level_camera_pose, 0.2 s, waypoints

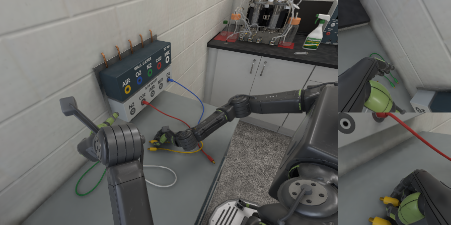R -96 683 556, -72 70 -1, 0 0 100, 3, tips 17 34 122, 17 60 123, 6 44 73, -10 40 64, -21 39 58. L -207 352 335, -12 37 92, 77 -56 32, 96, tips 15 12 123, 21 -106 124, 4 -106 125, -13 -107 122, -28 -104 102. Base. Camera 694, -3 66 75, 100 4 0
R476671389428570499500500600003t500500500i500500500m500500500r500500500l500500500 L448588334488537592577444532096t500500500i500500500m500500500r500500500l500500500 B500500500

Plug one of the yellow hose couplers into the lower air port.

R476671389428570500500500600000t501518493i502485494m500500497r500500497l501500498 L448588334487536592576444533096
